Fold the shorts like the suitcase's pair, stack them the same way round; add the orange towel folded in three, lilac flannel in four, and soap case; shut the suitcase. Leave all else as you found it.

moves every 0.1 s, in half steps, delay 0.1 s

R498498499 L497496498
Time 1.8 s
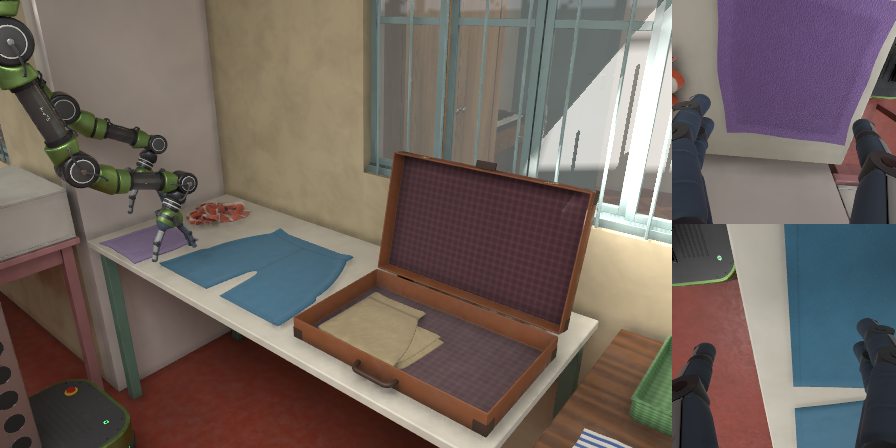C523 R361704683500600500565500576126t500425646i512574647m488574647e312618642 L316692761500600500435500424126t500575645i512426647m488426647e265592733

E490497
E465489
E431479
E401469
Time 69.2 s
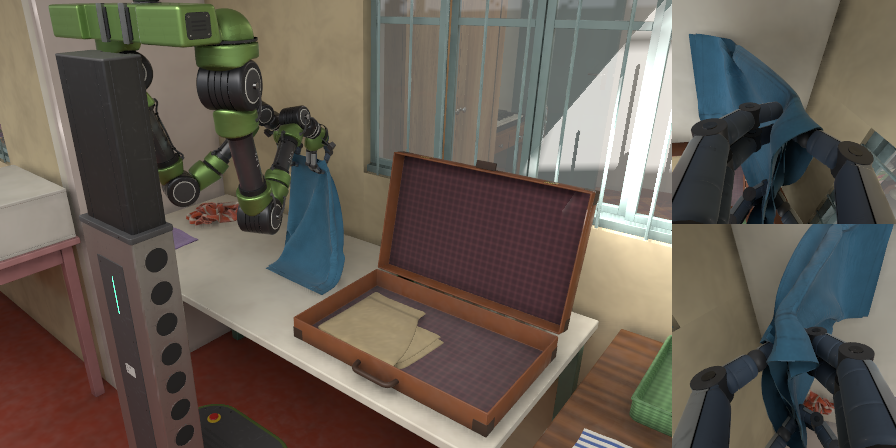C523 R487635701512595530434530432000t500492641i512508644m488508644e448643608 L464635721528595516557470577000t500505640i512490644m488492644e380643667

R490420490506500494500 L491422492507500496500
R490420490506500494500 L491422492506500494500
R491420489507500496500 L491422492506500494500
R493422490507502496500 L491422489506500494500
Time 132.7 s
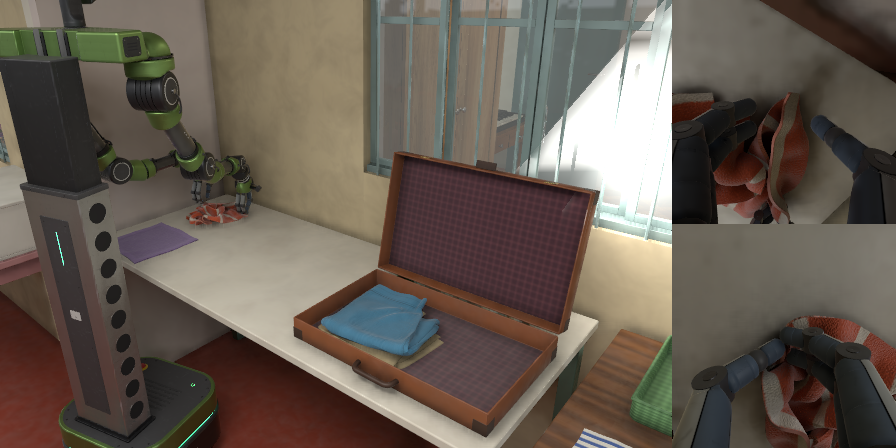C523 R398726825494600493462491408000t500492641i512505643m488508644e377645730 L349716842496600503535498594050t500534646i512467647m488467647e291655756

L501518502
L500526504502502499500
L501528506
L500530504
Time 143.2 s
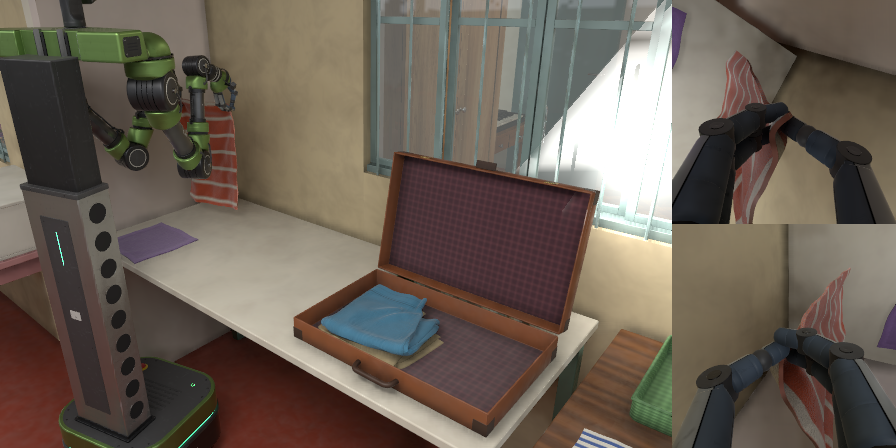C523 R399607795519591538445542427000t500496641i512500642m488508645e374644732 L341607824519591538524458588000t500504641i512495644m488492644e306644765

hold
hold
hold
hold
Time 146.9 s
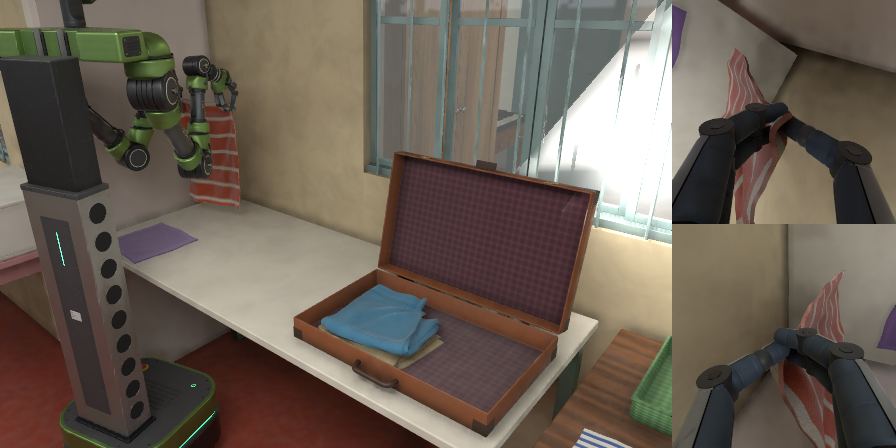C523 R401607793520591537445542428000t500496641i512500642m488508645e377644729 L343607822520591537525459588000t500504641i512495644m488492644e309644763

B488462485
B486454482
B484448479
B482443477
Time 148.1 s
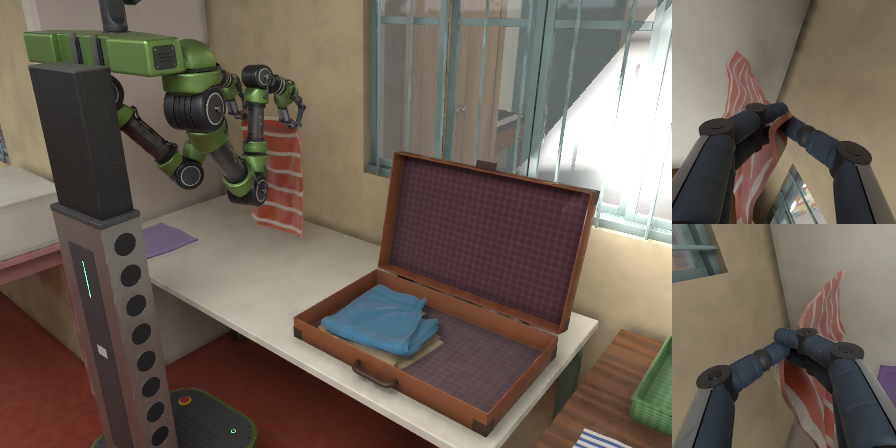C523 R475607711526591533431542441000t500496641i512500642m488508645e434644659 L424607752526591533543458580000t500504641i512495644m488492644e375644705

B489465485
B492474489
B495483493
hold
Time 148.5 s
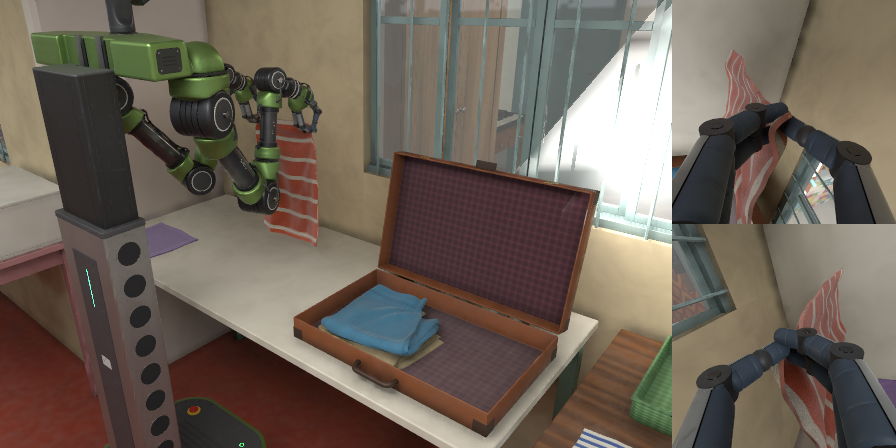C523 R483607699527591532429542443000t500496641i512500642m488508645e442644645 L434607741527591532545458579000t500504641i512495644m488492644e385645694

hold
hold
hold
hold
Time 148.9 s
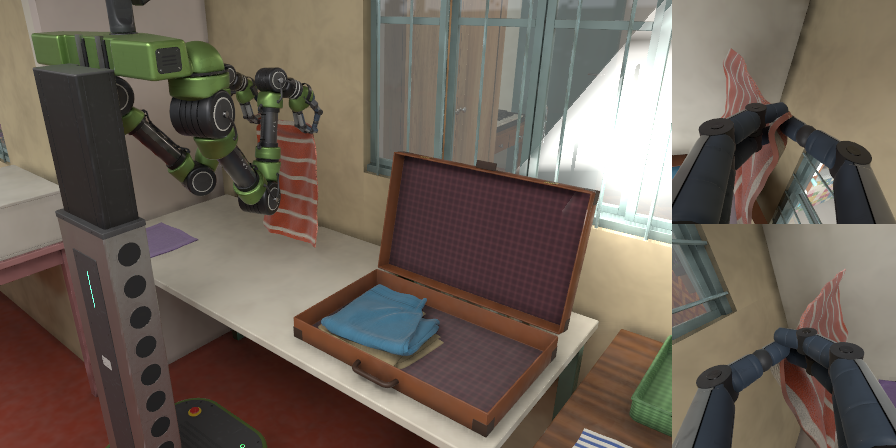C523 R482607701528591532429542443000t500496641i512500642m488508645e442644645 L433607743528591532545459579000t500504641i512495644m488492644e385644694

hold
hold
hold
hold
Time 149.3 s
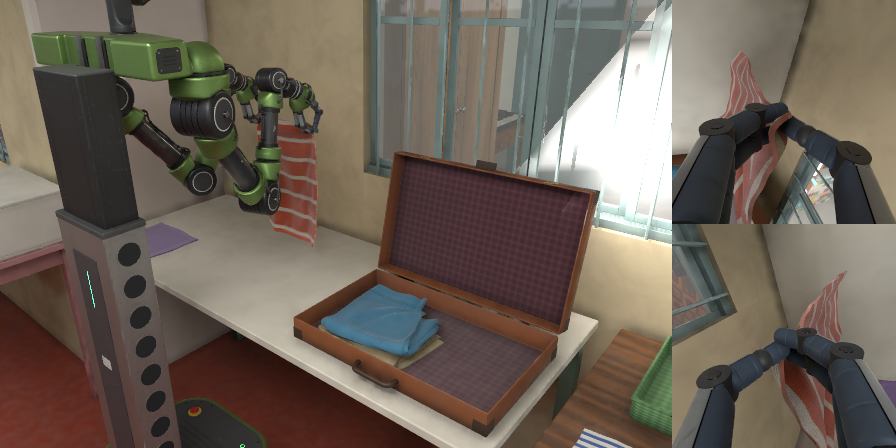C523 R482607700528591532429542443000t500496641i512500642m488508645e443644645 L433607742527591532545458579000t500504641i512495644m488492644e385644694

hold
hold
hold
hold
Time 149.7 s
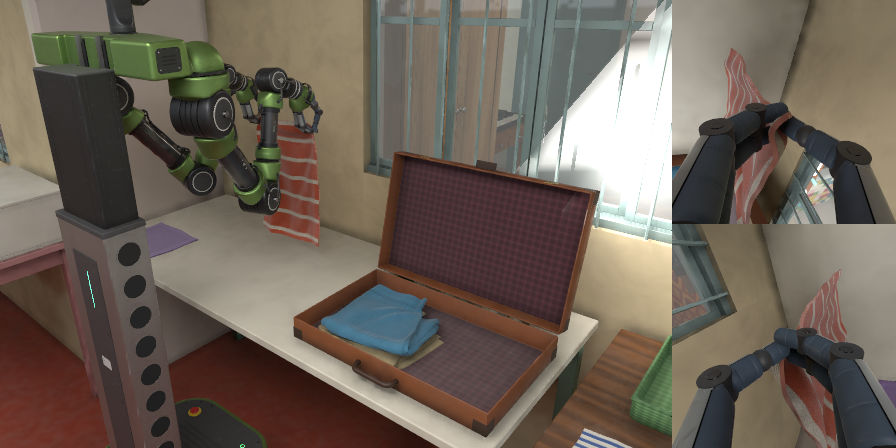C523 R482607700528591532429542443000t500496641i512500642m488508645e443644645 L433607742527591532545459579000t500504641i512495644m488492644e385644694

hold
R506502506 L506502506
R516506515 L513506518
R526512528 L523512531
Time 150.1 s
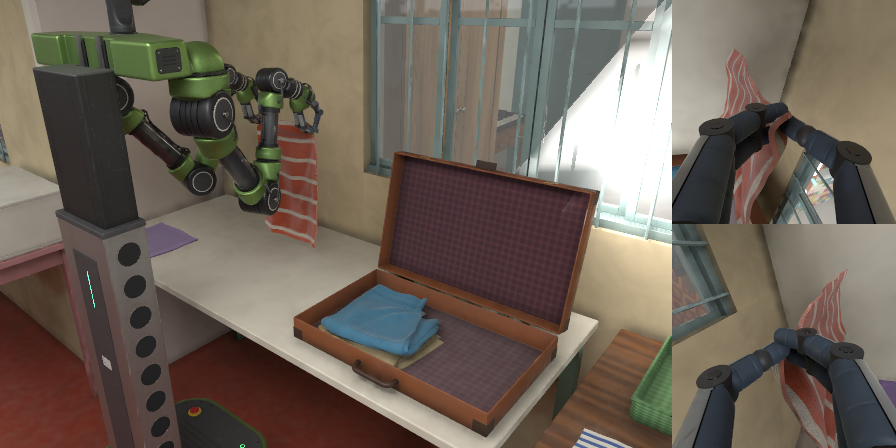C523 R483607701528591532429542443000t500496641i512500642m488508645e443644645 L434608743527591532545459579000t500504641i512495644m488492644e385644694

R534518537 L530518541
R538526541500500500500 L533524544500500500500
R537530539 L533530544
R534536537500500500500 L531536539500500500500
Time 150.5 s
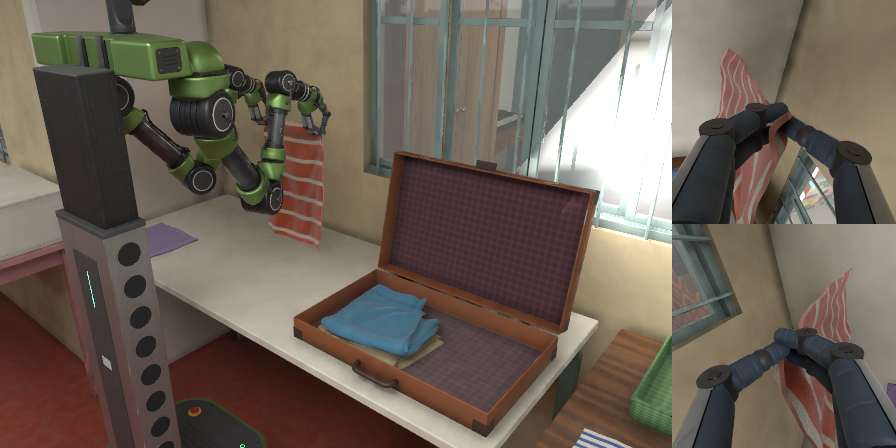C523 R490612709527591531429541443000t500496641i512500642m488508645e445644644 L440612751527591532545459579000t500504641i512495644m488492644e384644696

R531542531 L527542535
R526550525499500501500 L520548528499500501500
R519554518 L514554520
R509558508499500501500 L507560510499500501500
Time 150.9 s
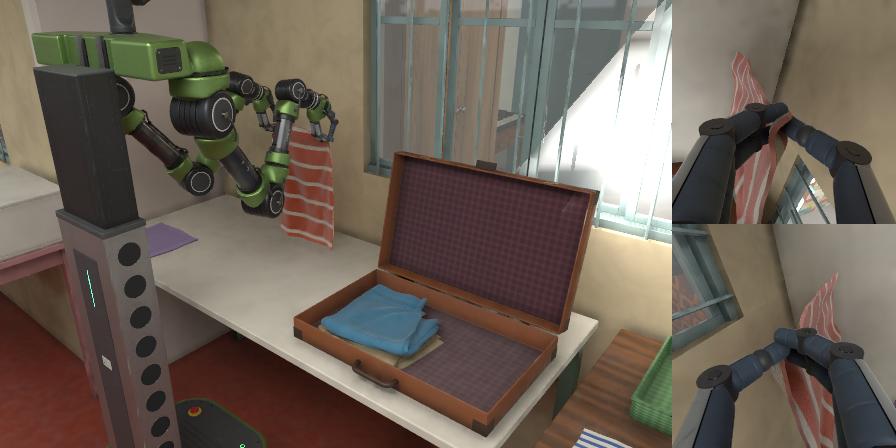C523 R495620714526591531429540442000t500496641i512500642m488508645e445646641 L445620757526591531545460580000t500504641i512495644m488492644e381646696

R500562500497500503500 L500562500497500503500
R494562492496500504500 L493562493494500503500
R489560486496500504500 L489558486494500503500
R481554476494500506500 L479552476493500504500
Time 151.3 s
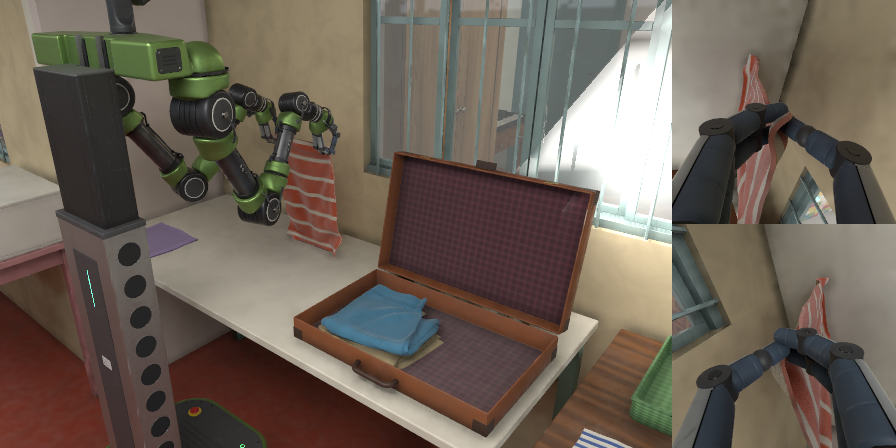C523 R495632713524593528428537442000t500496641i512500642m488508645e442650635 L444632757524593528546463581000t500504641i512495644m488492644e376650692

R473544468494500506500 L473544468494500506500
R464536459494500506500 L467536459494500506500
R460530455493500504500 L463532455494500506500
R460526452493500504500 L460526452494500506500
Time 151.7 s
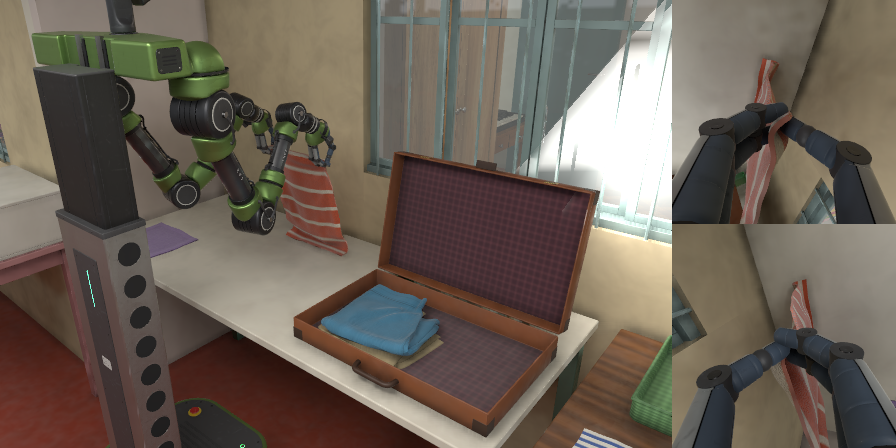C523 R489639707521594525427532440000t500497640i512500642m488509645e438655629 L439640750521594525547468582000t500504641i512495644m488492644e370655687

R461526454493500504500 L459526454494500506500
R461528454494500506500 L460526455494500506500
R463530455494500506500 L461530454493500504500
R463532455494500506500 L463532455493500504500
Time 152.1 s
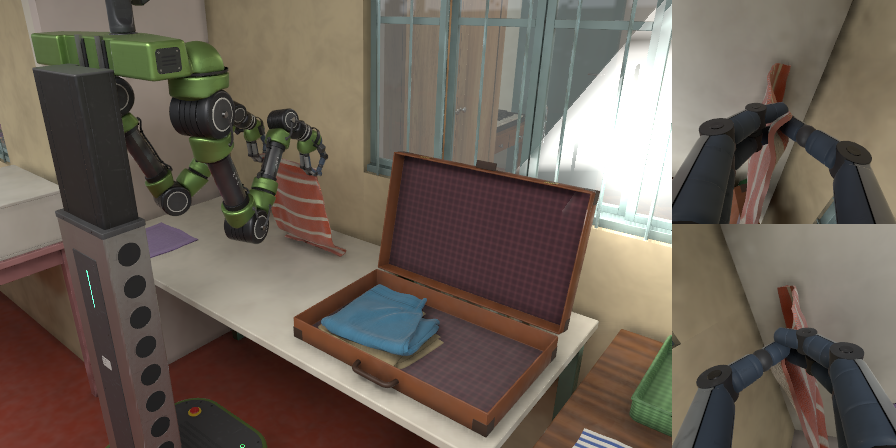C523 R483645699518596521426528439000t500497640i512500642m488509645e434658622 L432645742518596522548472583000t500504641i512495644m488492644e363658682

R463534458494500506500 L464536456493500504500
R463536458493500504500 L466536458494500506500
R464538459493500504500 L464538459494500506500
R466538458493500504500 L464538459494500506500
